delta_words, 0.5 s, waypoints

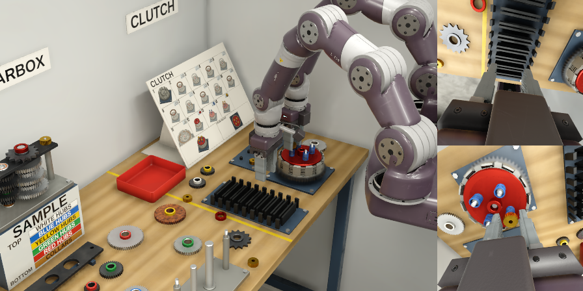R 222 900 1588, 0 100 0, -69 0 -73, 32. L 128 884 1401, 1 100 0, 54 0 84, 45. Base. Camera 1019, 0 50 87, 100 0 0

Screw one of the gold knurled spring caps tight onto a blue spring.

R left 1 ccw 3 close 30 L down 1 tipaway 0 B500500500
